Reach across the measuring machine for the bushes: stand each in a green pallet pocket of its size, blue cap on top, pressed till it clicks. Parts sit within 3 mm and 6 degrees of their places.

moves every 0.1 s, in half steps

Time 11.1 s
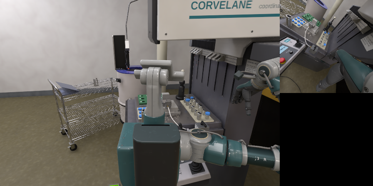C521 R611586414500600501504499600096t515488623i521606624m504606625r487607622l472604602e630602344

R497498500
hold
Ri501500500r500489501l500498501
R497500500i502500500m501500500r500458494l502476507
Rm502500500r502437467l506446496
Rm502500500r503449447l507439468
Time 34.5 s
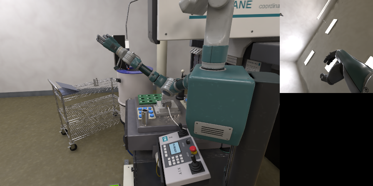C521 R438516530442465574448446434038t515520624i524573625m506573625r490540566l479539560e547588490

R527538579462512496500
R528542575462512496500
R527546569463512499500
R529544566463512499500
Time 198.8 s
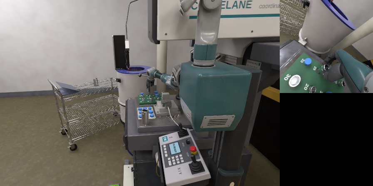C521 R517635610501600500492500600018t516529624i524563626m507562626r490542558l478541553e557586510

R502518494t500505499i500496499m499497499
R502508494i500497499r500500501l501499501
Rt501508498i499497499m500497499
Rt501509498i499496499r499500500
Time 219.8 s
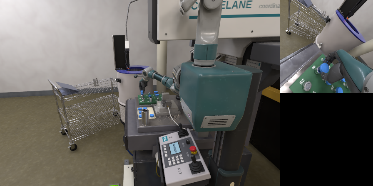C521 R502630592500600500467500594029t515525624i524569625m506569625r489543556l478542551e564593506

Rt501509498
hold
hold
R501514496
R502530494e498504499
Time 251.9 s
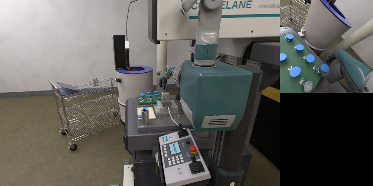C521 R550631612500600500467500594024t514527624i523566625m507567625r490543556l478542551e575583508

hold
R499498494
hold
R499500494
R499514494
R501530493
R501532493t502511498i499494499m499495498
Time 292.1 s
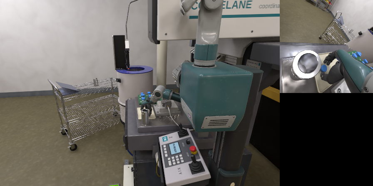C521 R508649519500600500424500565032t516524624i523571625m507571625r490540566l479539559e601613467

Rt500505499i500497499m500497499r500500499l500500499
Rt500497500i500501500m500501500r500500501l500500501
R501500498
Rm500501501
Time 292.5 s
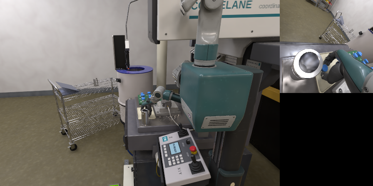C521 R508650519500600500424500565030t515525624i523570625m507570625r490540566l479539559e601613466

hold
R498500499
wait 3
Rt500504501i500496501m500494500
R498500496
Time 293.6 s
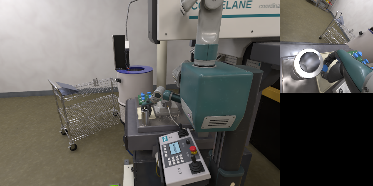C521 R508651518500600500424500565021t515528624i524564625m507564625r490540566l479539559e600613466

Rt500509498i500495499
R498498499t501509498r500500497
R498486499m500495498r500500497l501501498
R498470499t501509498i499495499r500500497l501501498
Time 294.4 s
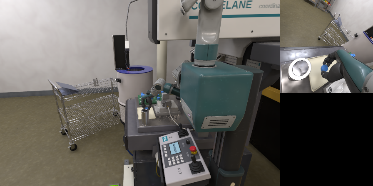C521 R509635521500600500425500567019t515529624i524564626m506563625r491540559l479540553e601610471

R510458559500520500500
R514474577500530500500
R515486581500536500500i499496499r499501499l500501499
R514494577501536498500e472496529
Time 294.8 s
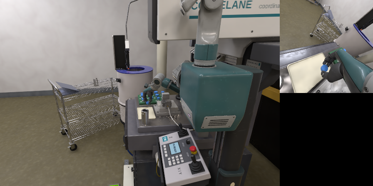C521 R512631536500600499441500581019t515529624i524564626m506563625r490541557l479541552e596609477

R515498575501538498500t501507498r499502499e472496529
R516498576501536498500m500497499
R522498586502534501500r500501500
R530498592502528501500
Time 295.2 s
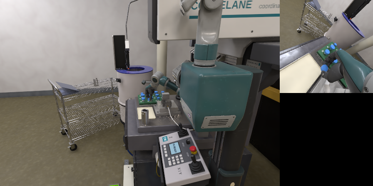C521 R516631553499600499462500593019t516529624i524564626m506563625r490543556l478542551e590608483

R544498593501518498500t500509498i499495498m500496499
R558498588
R574498578
R585498564t501510497m500495498
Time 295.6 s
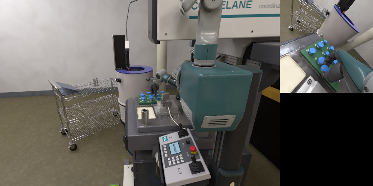C521 R528631570500600499467501594019t515529624i524563625m506563625r490543556l478542551e589605487

R595498547r500501499e532482495
R597500535t501511497l500500499e536484490
R587500525i499494498e529486489
R571502520t501512497e519492492
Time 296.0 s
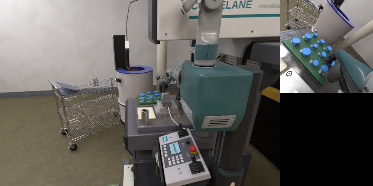C521 R547631577500600499467501594019t515529624i524563625m506563625r490543556l478542551e596602485

R549506513m500494498e511494496
R529508508
R512506504
R503504500
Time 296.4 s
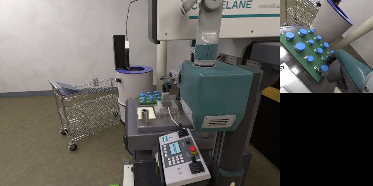C521 R553633579500600500467500594019t515529624i524563625m506563625r490543556l478542551e598601484

hold
hold
hold
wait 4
R497514498
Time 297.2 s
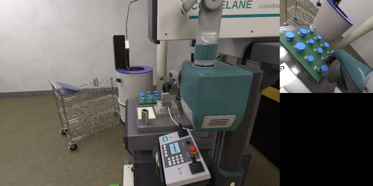C521 R553633579500600500467500594019t515529624i524563625m506563625r490543556l478542551e598601484

R497528498
R497532498
R497522498
R498516499
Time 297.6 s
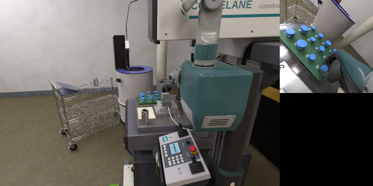C521 R553638579500600500467500594019t515529624i524563625m506563625r490543556l478542551e597603483

R500512497502500501500
R500512497
R497510498
R497506498
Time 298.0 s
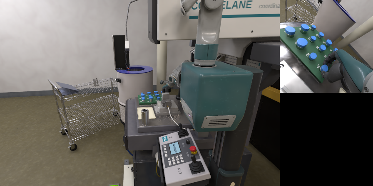C521 R553641579500600500467500594019t515529624i524563625m506563625r490543556l478542551e597604482

hold
hold
hold
Rt501506499i499497499m500497499
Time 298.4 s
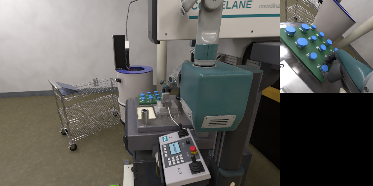C521 R553641579500600500467500594019t515529624i524563625m506563625r490543556l478542551e597604482

Rt499500500i500499500m500499500
Rt500499500i500501500m500501500
Rt500499500i500502500m500502500
Rt500499500i500503500m500503500
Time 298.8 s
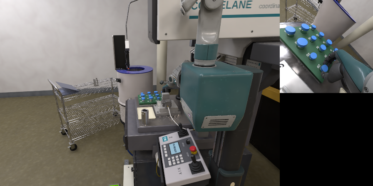C521 R553641579500600500467500594023t515527624i523565625m506565625r490543556l478542551e597604482

Rt500498500i500503500m500503500
hold
Rm500503500r500499502l500499501
Ri500501500m500502500r500496504l501498505
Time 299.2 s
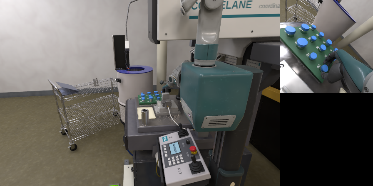C521 R553641579500600500467500594027t515525624i524567625m506568626r490543557l478541551e597604482

Rr500499505l500499504
R498492499r500499503l501498504
R498480499r500501504l501499504
R497466498l501499504
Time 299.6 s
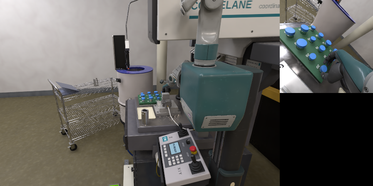C521 R553639580500600500467500594028t515525624i524568625m506569626r490541562l479539557e597604483

R497456498r500501503l500501503
R498458496r500500502l500500501
R500468497l500500501
R498480496r500499501
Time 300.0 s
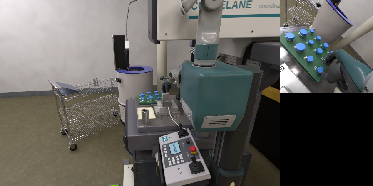C521 R553632579500600500467500594028t515525624i524568625m506569626r490541564l479539559e598602484

Rr500499501
hold
R498500499r500499501
hold
Rt501500500i500501501
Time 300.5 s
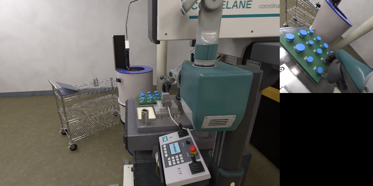C521 R553631579500600500467500594028t515525624i524568625m506569626r490540566l478539560e598601484

Rt515505500i501512501m500505501r500500501
Rt539523493i502536498m500525504r499500517l500499504
Rt550543478i503555486m500557496r496527548l497508529
Rt537558462i502559473m499569482r493579546l487543544
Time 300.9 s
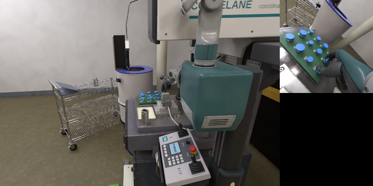C521 R553631579500600500467500594040t553545619i526603623m506596630r489541588l480538568e598601484

Rt503559455i500535479m498555475r493598516l479574527
Rt489539470i500516488m498524485r496573488l483571500
Rt489517487i500506494m499510491l494536489
Rt495501501i497493507m499496503r500509493l500511492
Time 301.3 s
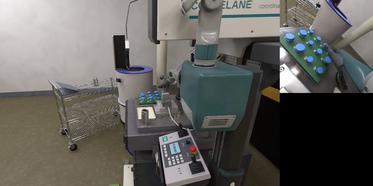C521 R553631579500600500467500594028t560602576i526640601m504649607r483637604l459614594e598601484

Rt497487509i491463523m499456519r501481512l501496503
Rt490473512i491430527m500410504r504433514l506466511
Rt479461507i495422515m502406466r507406482l515431494
Rt468455495i499443501m503441453r506428453l516433466
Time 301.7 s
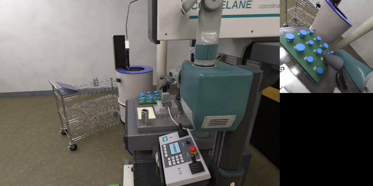C521 R553631579500600500467500594000t551584587i517590628m504580622r485593620l464594603e598601484

Ri501473496m502482468r504467453l506460457
Rt487482495i500496499m501497490r501494478l505490474
Rt494495498i500498499m500499494r500499493l504500493
R498500499t497498499i500497499m500500495r500500496l501501497
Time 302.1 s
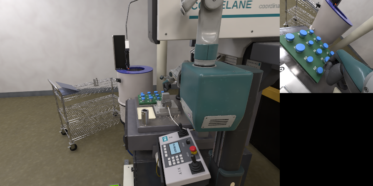C521 R553631579500600500467500594000t523546581i517551626m506543578r490540570l477538563e598601484

R500510500
R502522501i500497499r500500498
R503528500i500499500l500500499
R500526500
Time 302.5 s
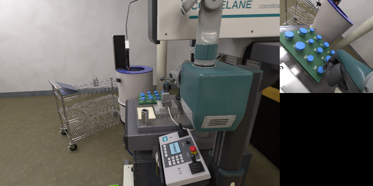C521 R553635580500600500467500594000t521544580i517547624m506543575r490540566l478539560e597602484

R500524497
R497522498
R497520498
R498520499
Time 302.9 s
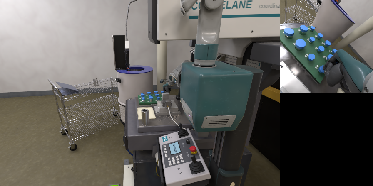C521 R553639580500600501467499594000t521544580i517547624m506543575r490540566l478539560e597604483

R501526496
R501530496i500502501
Ri499503501
hold
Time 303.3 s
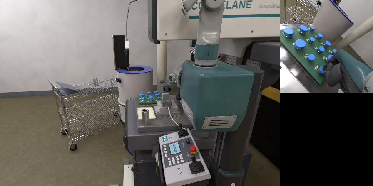C521 R553639581499600502467498594000t521544580i518545623m506543575r490540566l478539560e596604483

hold
R502516491i499505502
R502504491i499506502
R501488493i499507502
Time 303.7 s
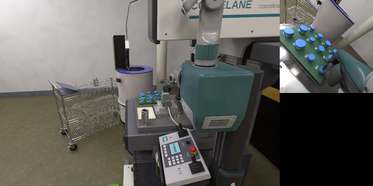C521 R553639580499600501467499594000t521544580i518546624m506543575r490540566l478539560e596604483

R495474493
R475468493
R453474489i500502501
R430488489i500501500
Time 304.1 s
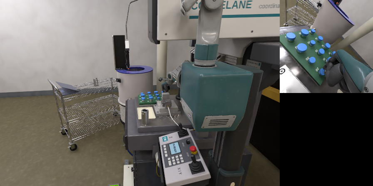C521 R549635579500600500467500594000t521544580i517548625m506543575r490540566l478539560e596603485

R423500491i500499500
R439510493i500499500
R467518494i500499500
R488522496
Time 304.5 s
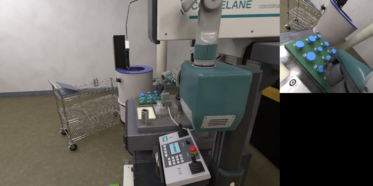C521 R537636579500600500467500594000t521544580i517548625m506543575r490540566l478539560e591604487

R498522496
R500522497
R500520497
R501526496
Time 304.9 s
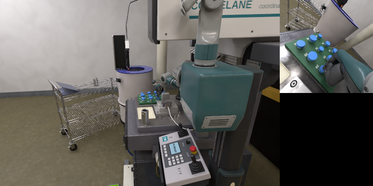C521 R537639579499600501467499594000t521544580i518546624m506543575r490540566l478539560e590605487

R502528497i500502501
R504528495i499503501
R504528495
hold
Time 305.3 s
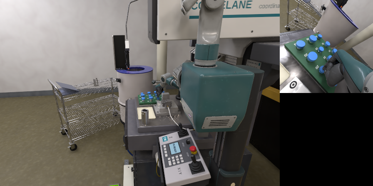C521 R536639579499600502467498594000t521544580i518544623m506543575r490540566l478539560e589605487

Ri499505502
Ri499506502
Ri499507502
hold
R505522494i499506502
R505510494i499507502
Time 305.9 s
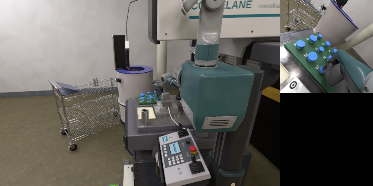C521 R536639579499600502467498594000t521544580i518544623m506543575r490540566l478539560e589605487

R503496492i499507502
R502480494i499508502e508486506
R491470493i498508502
R471468492i499504501
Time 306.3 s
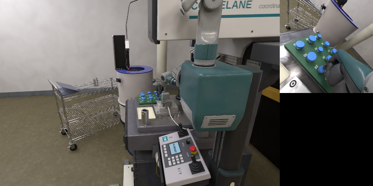C521 R536636579500600500467500594000t521544580i517548625m506543575r490540566l478539560e591604488

R449480491i500502501
R431490491i500501500
R431500491i500499500
R448506492i500499500
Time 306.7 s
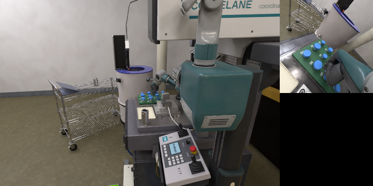C521 R524634577500600500467500594000t521544580i517549625m506543575r490540566l478539560e585603491

R471512495i500499500
R488516496
R500520497
R501522498
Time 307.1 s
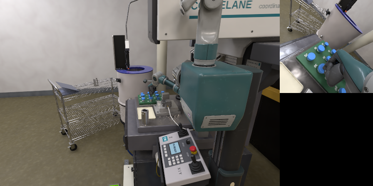C521 R521636577500600500467499594000t521544580i517547624m506543575r490540566l478539560e583604492

R502526497
R502530497
R504532495i500503501
Ri499504501
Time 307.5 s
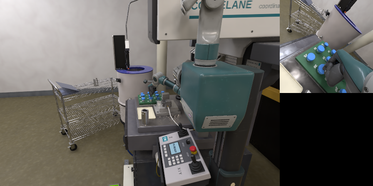C521 R520637578499600502467498594000t521544580i518545623m506543575r490540566l478539560e582604492

hold
Ri499504501
Ri499507502
Ri499508503
Ri498509503
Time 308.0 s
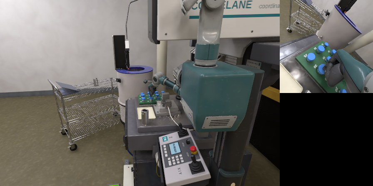C521 R520637578499600502467498594000t521544580i518544623m506543575r490540566l478539560e582605492

R503528492
R503518492i499507502
R503508492i499508503
R499496494i499507502
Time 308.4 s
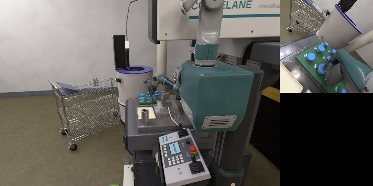C521 R521637577499600501467499594000t521544580i517547624m506543575r490540566l478539560e582604492

R491486493i499507502
R468482493i499506502
R446484491i500501500
R433492491i500498499e463488527
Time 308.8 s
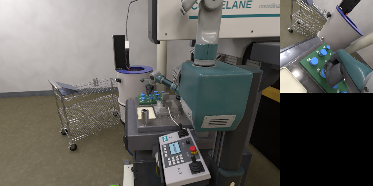C521 R513634576500600500467500594000t521544580i517551625m506543575r490540566l478539560e579604494

R435500492
R451506495
R470512497
R487516497
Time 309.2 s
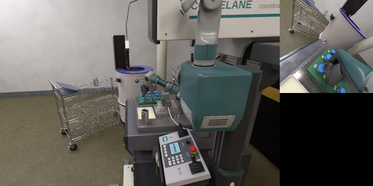C521 R504636576500600500467500594000t521544580i517548624m506543574r490540566l478539560e574603497

R495518496
R500520497
R502522497i499503501
R502528497i499503501
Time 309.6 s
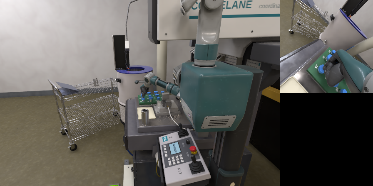C521 R504637576499600501467498594000t521544580i517547624m506543574r490540566l478539560e573603497

R504532495
hold
R505530494i499504502
hold
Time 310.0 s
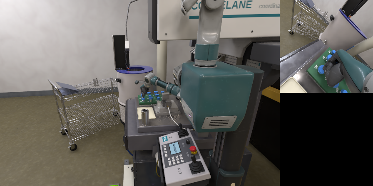C521 R504638577498600502467498594000t521544580i518545623m506543574r490540566l478539560e573603497

Ri499504502
hold
hold
R503518492
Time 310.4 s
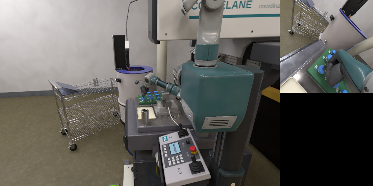C521 R504638577498600502467498594000t521544580i518544623m506543574r490540566l478539560e573604497

R503506492
R502490494i499505501
R501478498i499506502
R500472520
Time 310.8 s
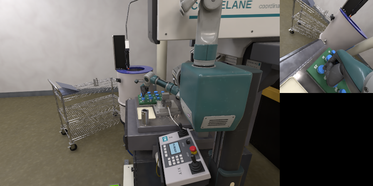C521 R504636577500600500467500594000t521544580i517548625m506543574r490540566l478539560e573603497

R498478542i500502501
R496488560i500499500
R494498566i500498499
R494502553
